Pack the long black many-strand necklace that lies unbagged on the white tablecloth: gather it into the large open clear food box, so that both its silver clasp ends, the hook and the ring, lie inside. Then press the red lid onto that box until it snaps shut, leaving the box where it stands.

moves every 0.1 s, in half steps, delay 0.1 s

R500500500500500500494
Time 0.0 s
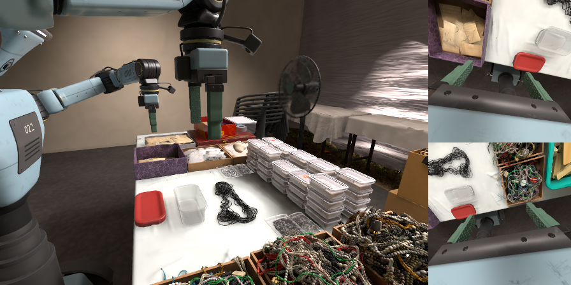C518 R492524342501600501529500404110e435485295 L441551449500600499529499404110e384508498

R502510509500502500500
R508524520500504498500
R515544536501508496500
R522562553501514494500
R529578567502520492500
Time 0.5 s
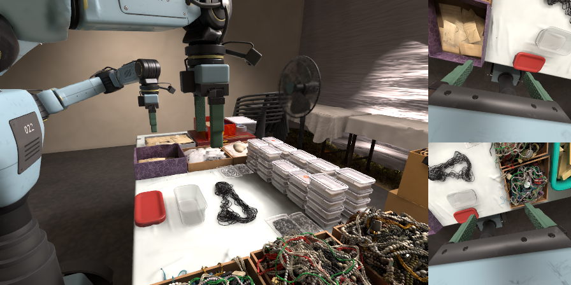C518 R494531347502600501525500403104e437487297 L441551449500600499529499404110e384508498

R532588574502526490500e526520552
R533592578502530488500
R533592578501532486500e531540559
R535592577499534485500e530548565
R534594574499536485500e525548577
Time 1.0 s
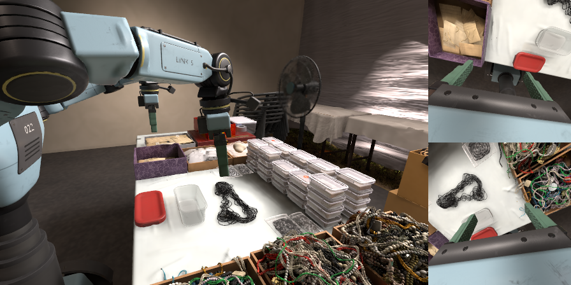C518 R503556368512599499498500400104e445494312 L441551449500600499529499404110e384508498

R531598570499534485500e521554578
R530602565499532485500e517568575
R527606557498530487500
R523612548498526487500
R517610534498518489500
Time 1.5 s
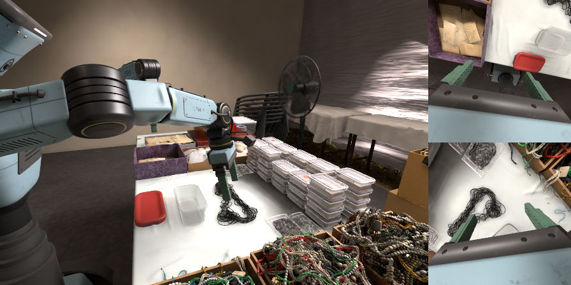C518 R511584385522597492468500405104e450511333 L441551449500600499529499404110e384508498

R510602520497512493500
R506582509
R503556505
R502532500
R500514500
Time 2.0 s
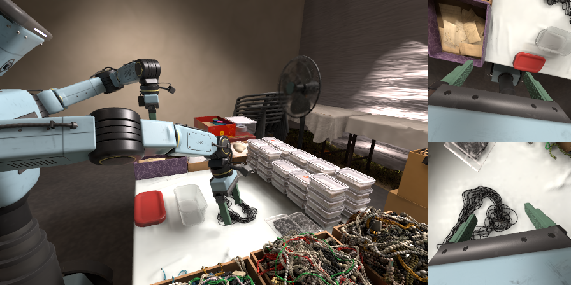C518 R513606390525596489461500408104e450529345 L441551449500600499529499404110e384508498

R500504500
hold
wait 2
R502502498
R502506498
R502512500
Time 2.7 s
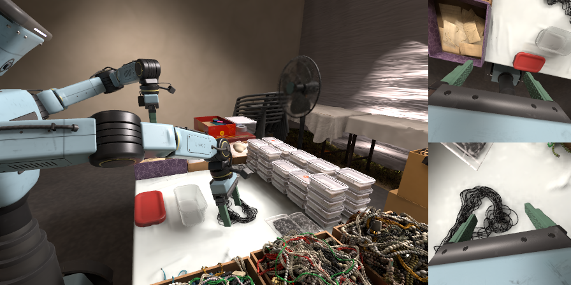C518 R513607390525596489461500408104e450531345 L441551449500600499529499404110e384508498

R502512500
R502512500
R502510500
R502510500
R502510502
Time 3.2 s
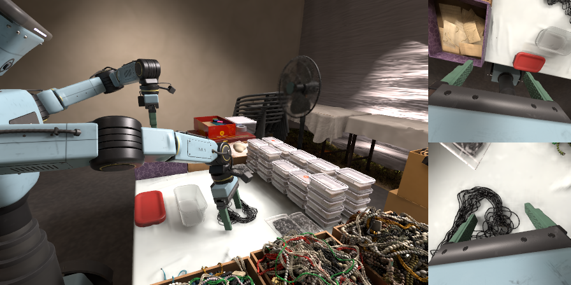C518 R514610390525596489461500408104e449533346 L441551449500600499529499404110e384508498

R500512502
R500500500
hold
hold
hold
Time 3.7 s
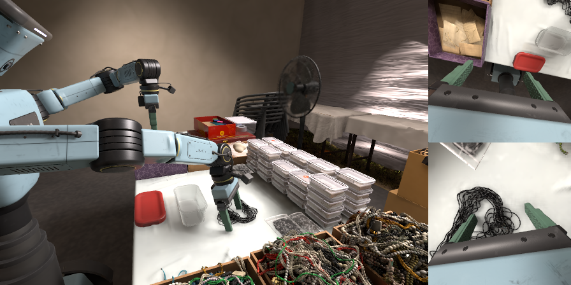C518 R514611390525596489461500408103e449534346 L441551449500600499529499404110e384508498

hold
hold
R500500500500502500460
R500500500500502500460
R500500500500500500460
R500500500500500500460
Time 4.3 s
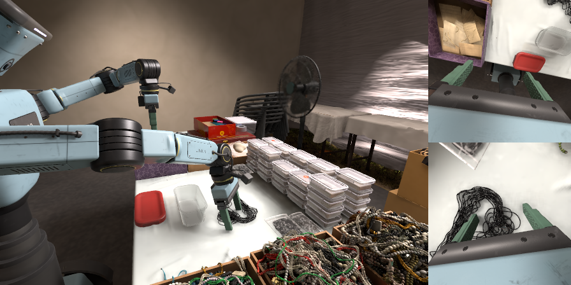C518 R514611390525596489460500408089e449534346 L441551449500600499529499404110e384508498

R500500500500500500460
R500500500500500500490
R500500500500500500490
R500500500500500500490
R500500500500500500460
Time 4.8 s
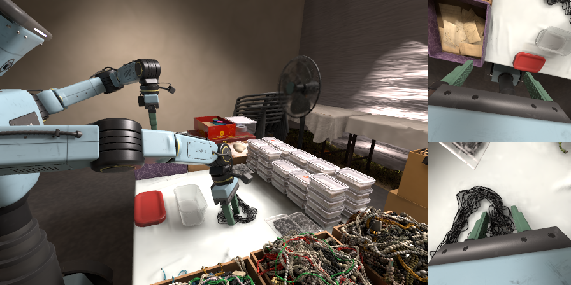C518 R514611390525596489460500408042e449534346 L441551449500600499529499404110e384508498

R500500500500500500490
R500500500500500500490
R500500500500500500494
R500500500500500500490
R500500500500500500493
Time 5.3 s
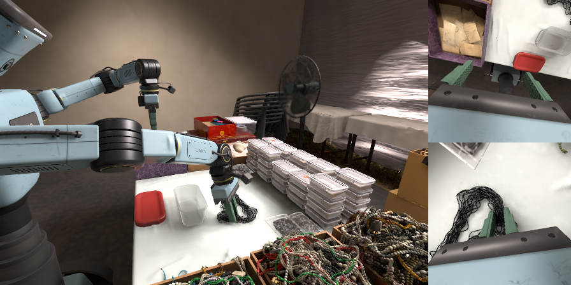C518 R514611390525596489460500408014e449534346 L441551449500600499529499404110e384508498

R500502500500500500492
R500502500500500500493
R500502498500500500494
R500502498500500500494
R500502498500500500494
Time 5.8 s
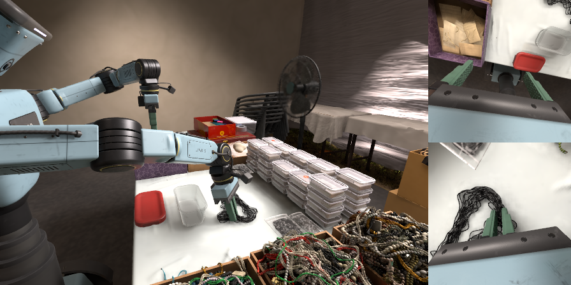C518 R514611390526596489460500408011e449534346 L441551449500600499529499404110e384508498

hold
hold
R500504500500500500495
R500504500500500500495
R500502500500500500495
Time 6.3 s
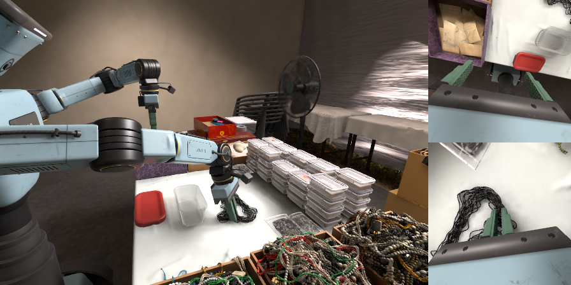C518 R514610390526596490460501408009e449534346 L440551449500600499529499404110e384508498

hold
hold
R500488500
R500468500502502500500
R500446502504506499500
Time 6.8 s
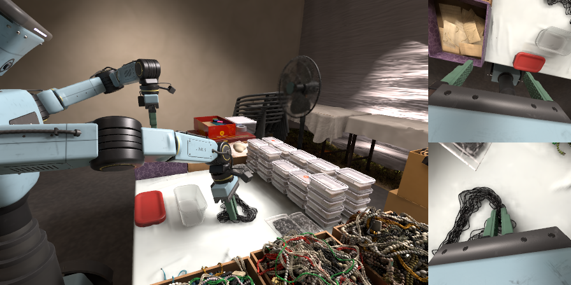C518 R514609390526596490460501408009e450533346 L441551449500600499529499404110e384508498

R498428502508510500500
R495410503512514500500e504436470
R494396507516518499500
R494392509519520498500
R494392511519520498500
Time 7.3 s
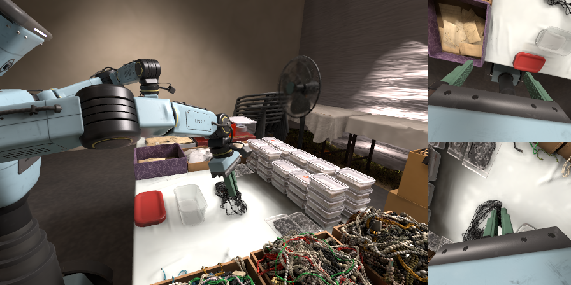C518 R513585391526597497449511415008e451519338 L441551449500600499529499404110e384508498

R494392511519520498500e491440476
R492392511518520500500e488442481
R492392511518520500500e487448485
R494392511519520498500
R494392511519520498500
